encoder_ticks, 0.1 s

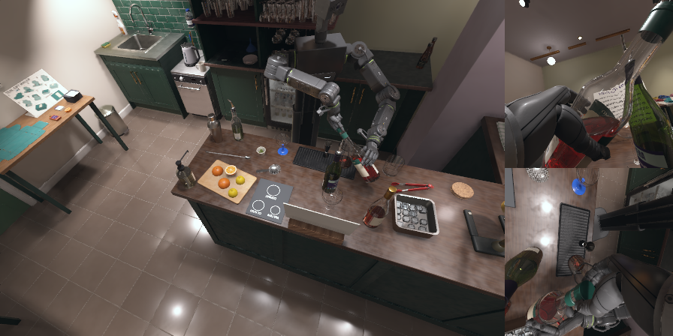R joints 114 16 -111 75 -52 66 24, 587 23 324, 55 53 -65, -71 -12 -70, 26, tips 12 15 104, 20 54 106, 5 54 105, -9 36 47, -18 35 43. L joints 48 35 -56 78 2 -3 82, 701 115 207, 53 -63 -57, -74 -1 -68, 71, tips 12 5 104, 17 -83 106, 4 -74 107, -11 -75 103, -23 -79 90. Torso joints 924. Base. Camera 1430 -316 1141, -61 -8 -79, 0 99 -10
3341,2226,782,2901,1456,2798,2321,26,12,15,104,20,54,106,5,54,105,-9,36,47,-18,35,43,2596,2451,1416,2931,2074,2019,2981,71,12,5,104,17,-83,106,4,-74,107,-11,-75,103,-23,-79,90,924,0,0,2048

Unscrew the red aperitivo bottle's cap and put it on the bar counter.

3350,2239,783,2920,1456,2799,2326,11,13,25,103,19,49,104,5,49,103,-9,35,48,-18,35,43,2597,2455,1416,2938,2073,2017,2980,55,16,-54,94,17,-54,107,4,-57,104,-11,-74,102,-23,-79,90,924,0,0,2048
